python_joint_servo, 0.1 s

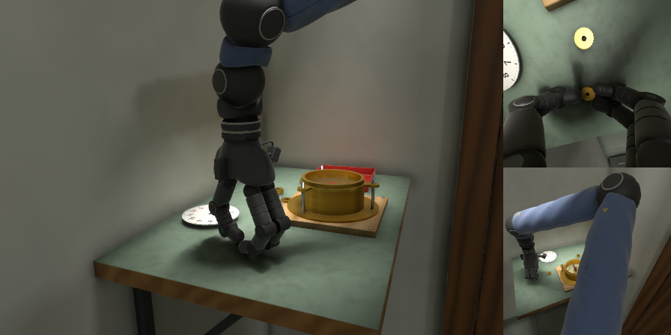R joints 122 -1 -111 109 -60 24 -4, 584 205 11, 0 0 -100, -92 -40 0, 15, tips 0 -20 158, 15 18 160, -15 17 160. Torso joints 451. Base. Camera 41 374 279, 92 -31 -23, -33 -94 -3
arm.servo_j([2.128, -0.010, -1.930, 1.894, -1.054, 0.412, -0.070])
arm.gripper.move(0.015)
arm.move_thumb(0.000, -0.020, 0.158)
arm.move_index(0.015, 0.018, 0.160)
arm.move_middle(-0.015, 0.017, 0.160)
torso.move(0.451)
base.move(0.000, 0.000, 0.000)

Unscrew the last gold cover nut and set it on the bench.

arm.servo_j([2.127, -0.009, -1.931, 1.895, -1.054, 0.412, -0.071])
arm.gripper.move(0.000)
arm.move_thumb(0.000, -0.015, 0.156)
arm.move_index(0.015, 0.013, 0.158)
arm.move_middle(-0.015, 0.013, 0.158)
